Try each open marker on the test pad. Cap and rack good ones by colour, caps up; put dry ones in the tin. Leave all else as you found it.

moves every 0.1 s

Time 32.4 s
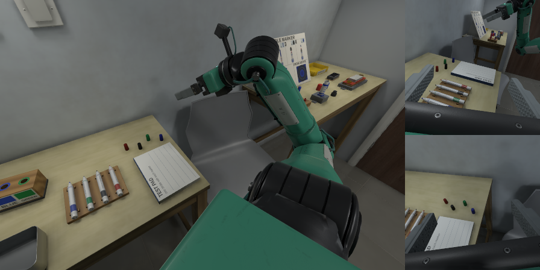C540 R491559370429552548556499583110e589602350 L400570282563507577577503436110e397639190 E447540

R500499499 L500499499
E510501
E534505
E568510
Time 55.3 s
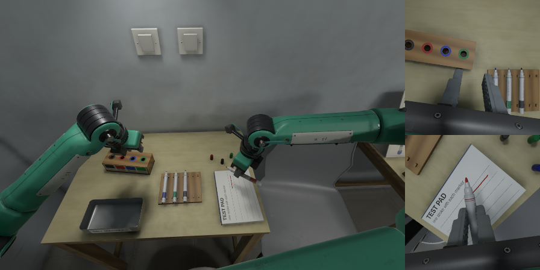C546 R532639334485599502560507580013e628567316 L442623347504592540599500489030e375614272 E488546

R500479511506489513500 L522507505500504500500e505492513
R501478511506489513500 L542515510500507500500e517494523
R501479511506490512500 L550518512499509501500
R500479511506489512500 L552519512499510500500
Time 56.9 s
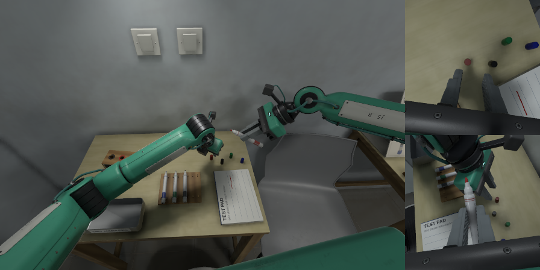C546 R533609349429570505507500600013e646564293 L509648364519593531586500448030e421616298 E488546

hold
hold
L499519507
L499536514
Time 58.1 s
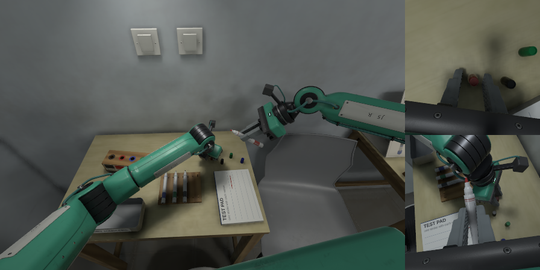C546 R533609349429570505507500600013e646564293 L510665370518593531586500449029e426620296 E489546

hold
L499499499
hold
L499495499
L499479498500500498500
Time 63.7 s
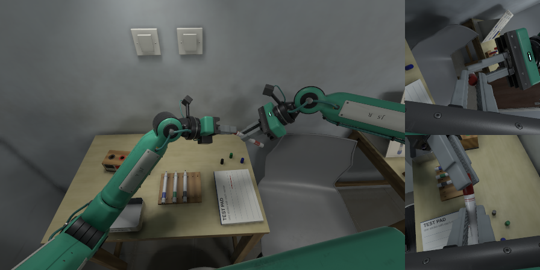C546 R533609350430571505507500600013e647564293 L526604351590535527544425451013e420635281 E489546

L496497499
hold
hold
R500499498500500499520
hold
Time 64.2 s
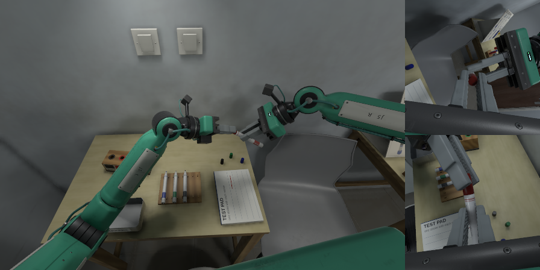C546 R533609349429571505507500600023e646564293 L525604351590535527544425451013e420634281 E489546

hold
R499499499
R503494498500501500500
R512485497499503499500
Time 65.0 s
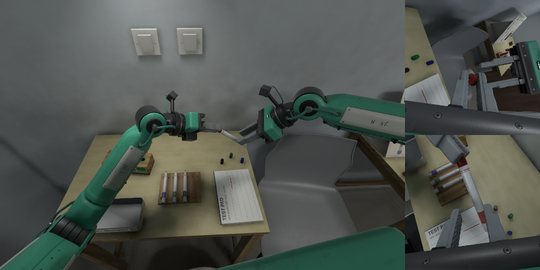C546 R530610347435575516528504596033e647562292 L510603353583546532556429457013e412632281 E488546

R473518493496519496500e484503525 L444505506496492515500
R475518492496519496500e480506528 L445505505496492515500
R475518491496519496500 L446505504496492515500
R474518492496519496500 L444505505496492516500
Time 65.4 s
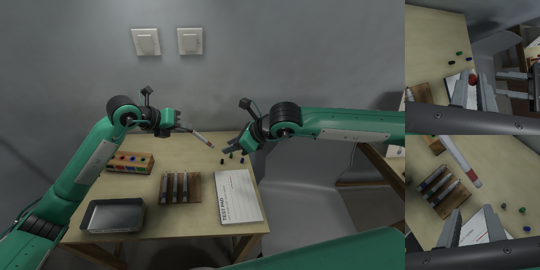C546 R519618344446579528554507584033e639564304 L486606356566565538575441469013e397625281 E488546

R474518493496519496500 L443505505496492516500
R474518493496519496500 L443505505496491516500
R475518492496519496500 L443505504497491516500
R475518491497519496500 L444504504496492515500
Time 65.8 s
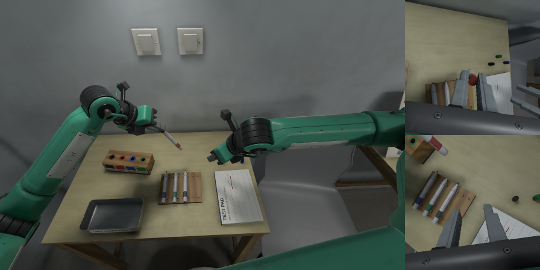C546 R509627342460584536575508566033e625571318 L462608358544580541590459482013e384616280 E489546

R475518491497519496500e455517531 L444504504496492515500
R475518491496519496500 L444504504496492515500
R476518491496519496500 L443504504496491516500
R476519490496519496500 L443503504496491516500e483484495
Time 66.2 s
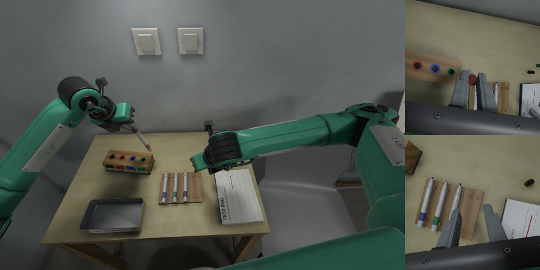C546 R499635338476588540591506541033e605579330 L438610360520590540598480496013e374607277 E489546

R476519490496518496500 L445503503497492515500
R476518490496518496500 L445503503497492515500
R476518490496519496500 L455508503497493513500
R476518490496519496500e452518506 L473516501498496508500
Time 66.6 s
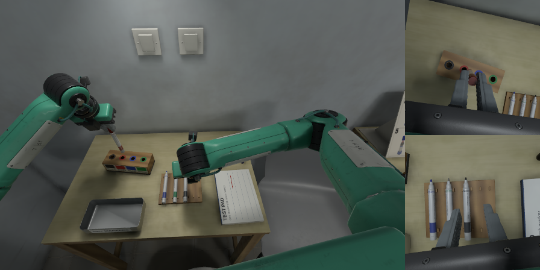C546 R488643335492592539599502515033e584588335 L417613362498593536600499507013e368601274 E489546

R482514492497514497500 L489516500499498504500
R491506495 L498509499
R500501498500502500500
hold
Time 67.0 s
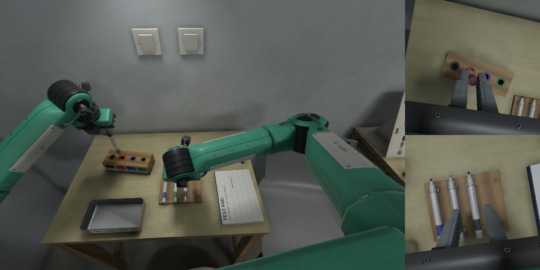C546 R485646333498593538600500505033e575592336 L415617362496593536600501508013e367602273 E489546

R501499500
R500499500500499500500
hold
L502499500
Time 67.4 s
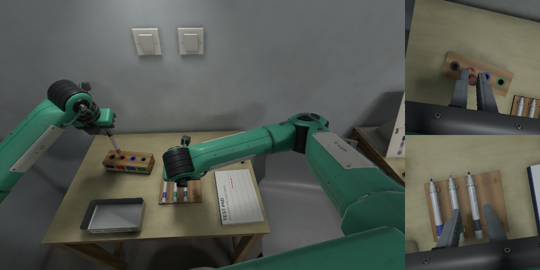C546 R485646333498593538600500505033e575592336 L415617362496593536600501508013e367602273 E489546

hold
hold
hold
L502500499
L503503498
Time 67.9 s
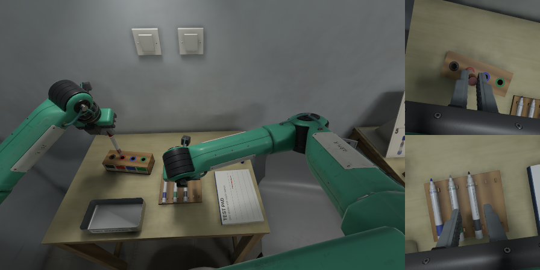C546 R485646333498593538600500505033e575592336 L416618362496593536600501508013e367602273 E489546

L503504498
L501505499
L501505499
L501505499
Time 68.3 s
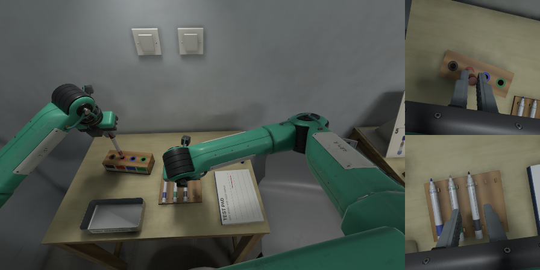C546 R485646333498593538600500505033e575592336 L416620362496593536600501508013e367603272 E489546

L501505499
L501505499
L501505499
L501504499
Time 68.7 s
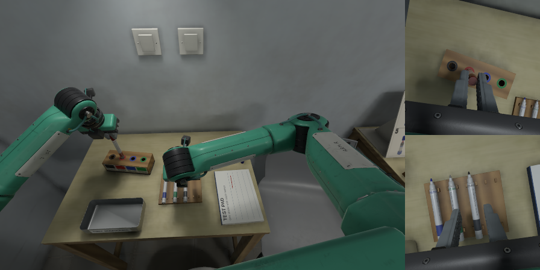C546 R485646333498593538600500505033e575592336 L416623362496593536600501508013e367604271 E489546

L501502499
hold
hold
L500509499
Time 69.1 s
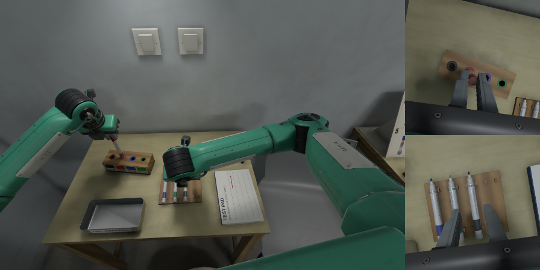C546 R485646333498593538600500505033e575592336 L416624362496593536600501508013e367605271 E489546

L500519499
L501524499
L501521499501500500514
L501512499
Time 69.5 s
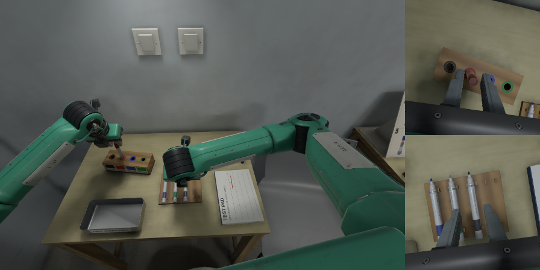C546 R485646333498593538600500505033e575592336 L416633362496593536600501508027e368608268 E489546

hold
L501499499
R501499499 L501496499
L501481499
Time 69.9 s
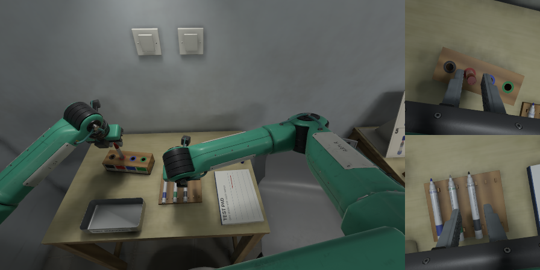C546 R485646333498593538600500505033e575592336 L416633362496593536600501508027e367608268 E489546

L503466500
L512466504501503500500
L523478509503505499503
L532495513505506499500
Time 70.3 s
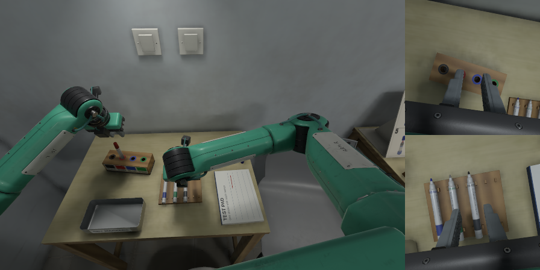C546 R485646333498593538600500505033e575592336 L422621364499592539600500503030e369605274 E489546

L534506514505507499500
L524507509503505500500
L509502502
hold
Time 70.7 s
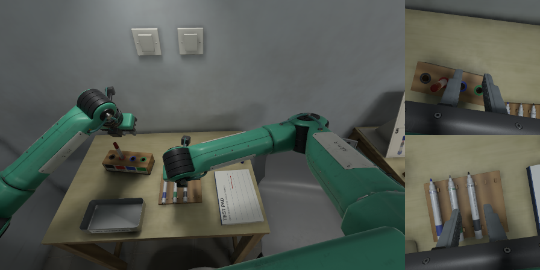C546 R485646333498593538600500505033e575592336 L430624368501590543600500497030e374607277 E488546

hold
hold
hold
R500520510
R499538518500501500500
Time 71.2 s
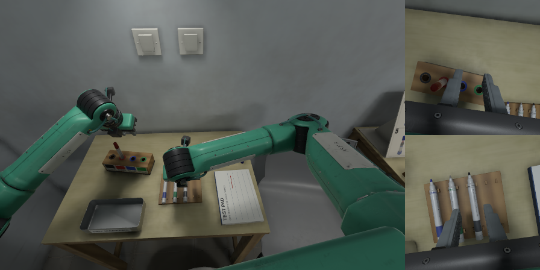C546 R484649335498593538600500505033e575593336 L430624368501590543600500497030e374607277 E489546

R500536515
R500524508
R500517502
R500513501
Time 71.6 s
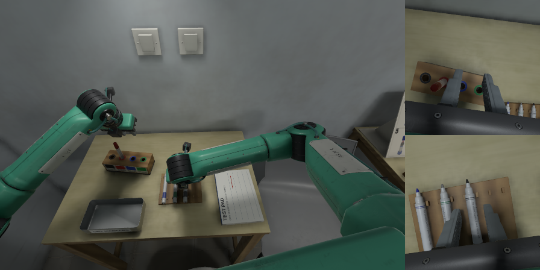C546 R484661340498593537600500504033e575598333 L430624368501590543600500497030e374607277 E489546

R500507500
hold
hold
R501500499500500500467
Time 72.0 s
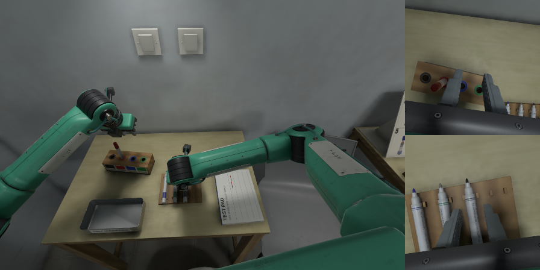C546 R484663340498593538600500505032e575599333 L430624368501590543600500497030e374607277 E489546

hold
hold
hold
R500498499
R500489499e500492504
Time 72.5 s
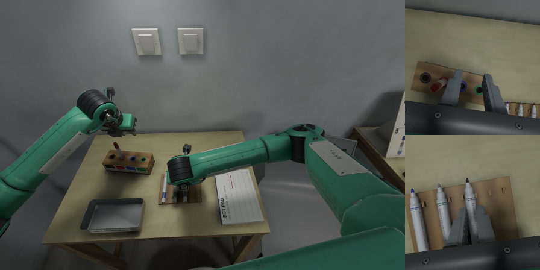C546 R484663340498593537600500504013e575599333 L430624368501590543600500497030e374607277 E489546

R500478500
R501473500
R501474499
R501484499
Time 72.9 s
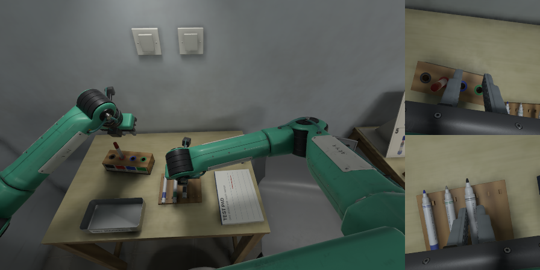C546 R484654340498593537600500505013e575594335 L430624368501590543600500497030e374607277 E489546

hold
hold
hold
R500499499
R508499500497497499500
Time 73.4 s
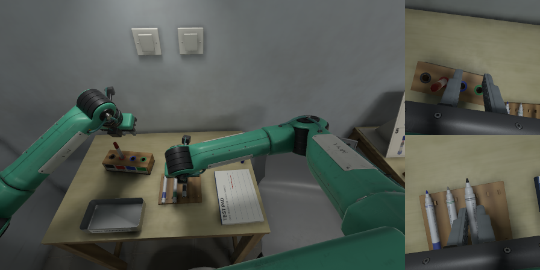C546 R484652340498593537600500505013e575593335 L430624368501590543600500497030e374607277 E489546

R523498501492493497500
R535498503489490496500
R538498503487489496500
R537498503487489496500
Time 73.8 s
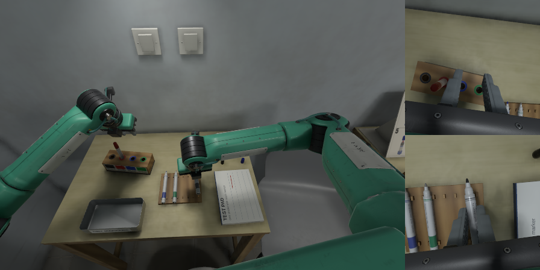C546 R496652341499597523598496518013e588589334 L430624368501590543600500497030e373607277 E489546

R537497503487490495500e531485494
R537497502487490495500e528485494
R537497502487489495500
R537498503487489495500
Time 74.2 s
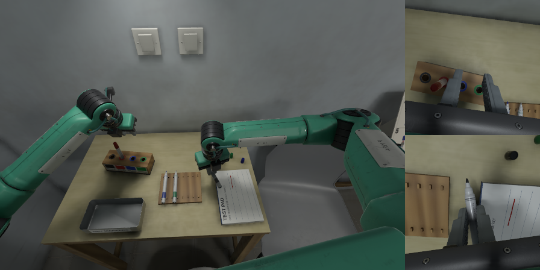C546 R512651342504600504594495534013e601583331 L430624368501590543600500497030e374607277 E489546

R537497503487490495500
R537497503487490495500
R538496503488489495500
R536497502488489496500
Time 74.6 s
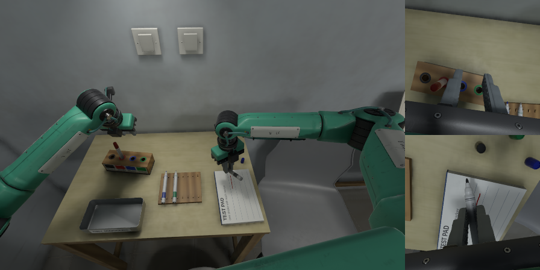C546 R528650344511598486587497550013e610580327 L430623368501590543600500497030e373607277 E489546

R533499501489491496500
R527504497491493496500
R518510491495496498500
R510512488
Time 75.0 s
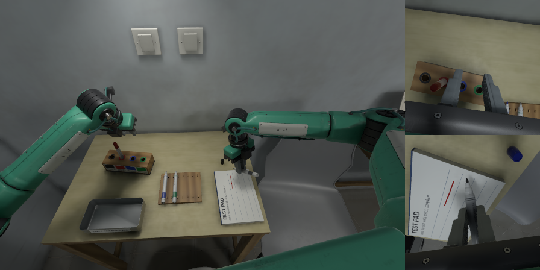C546 R539652342517595475581501559013e614580324 L430624368501590543600500497030e373607277 E489546

R504510490
R501506491
R500504491
R500503490
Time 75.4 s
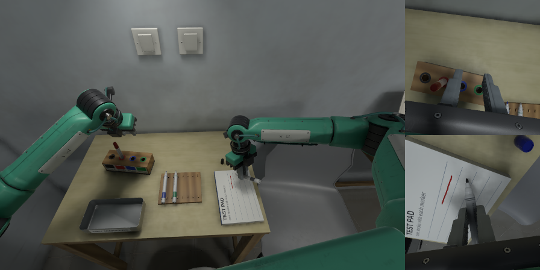C546 R541655339517595475581500559013e616581323 L430624368501590543600500497030e373607277 E489546

R501502488
R501501486
R501501485
R501502486499499499500e500500500
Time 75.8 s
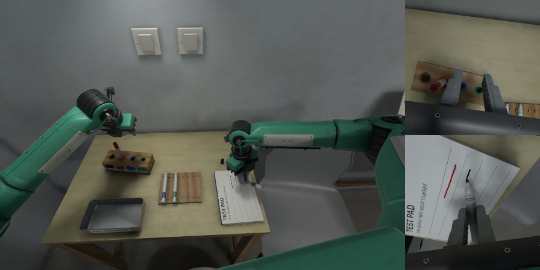C546 R541656334517596476581500558013e617582322 L430623368501590543600500497030e373607277 E489546

R501502486e500500500
R502503485e501501499
R502504484
R502504484
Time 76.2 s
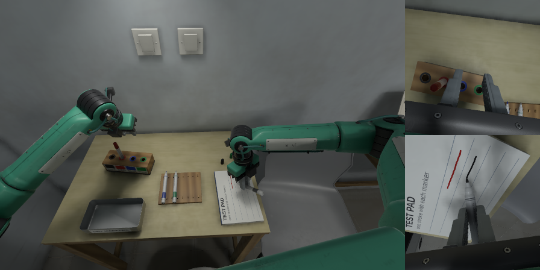C546 R541656329518596477581499559013e619582321 L430624368501590543600500497030e373607277 E489546

R502504484
R502503486
R502503488
R501503490
